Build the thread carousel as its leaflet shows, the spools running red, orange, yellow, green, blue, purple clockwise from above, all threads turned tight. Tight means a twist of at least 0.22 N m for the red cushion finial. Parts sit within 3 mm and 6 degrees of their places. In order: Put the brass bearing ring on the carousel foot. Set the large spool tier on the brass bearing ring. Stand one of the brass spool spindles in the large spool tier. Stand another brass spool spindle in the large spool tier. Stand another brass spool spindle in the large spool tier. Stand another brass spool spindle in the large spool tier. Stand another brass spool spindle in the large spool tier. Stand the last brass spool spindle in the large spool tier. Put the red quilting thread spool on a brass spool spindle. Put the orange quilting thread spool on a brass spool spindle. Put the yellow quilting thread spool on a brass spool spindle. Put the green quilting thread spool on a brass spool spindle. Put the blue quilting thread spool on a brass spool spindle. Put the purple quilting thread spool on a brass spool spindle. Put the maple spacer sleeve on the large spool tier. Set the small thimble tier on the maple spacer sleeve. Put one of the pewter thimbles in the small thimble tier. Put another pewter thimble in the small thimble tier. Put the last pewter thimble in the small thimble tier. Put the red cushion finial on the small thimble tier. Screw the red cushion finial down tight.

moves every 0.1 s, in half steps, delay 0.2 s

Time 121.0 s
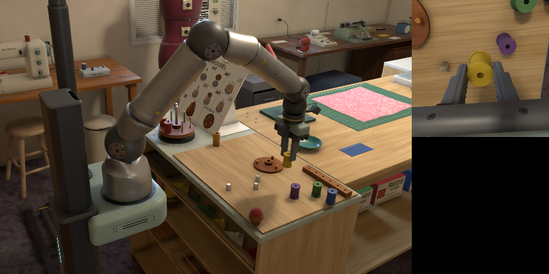C526 R567662557500600500552500415031e499560515

R438486591e481486538
R438486591e484488538
R437488590e484492538
R436486592e486494539
R435486589
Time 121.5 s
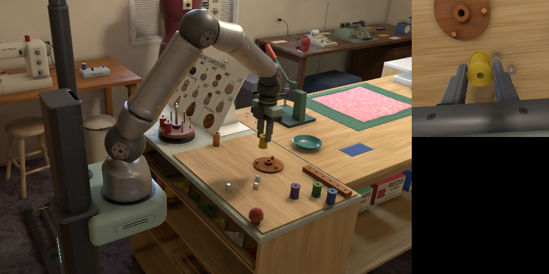C526 R549658583500600500552500415031e494555526

R435486586
R432486587
R430486586
R429486584
R427486583e493506539
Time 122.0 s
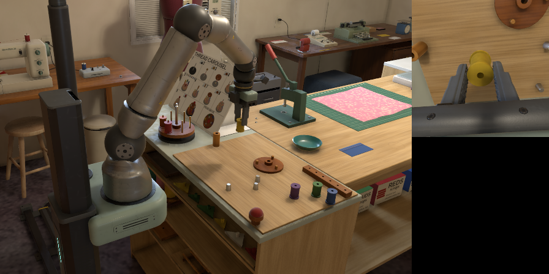C526 R531654607500600500552500415031e489554537

R426486581e495508540
R425486579e493508543
R422486580
R423488578
R422488576
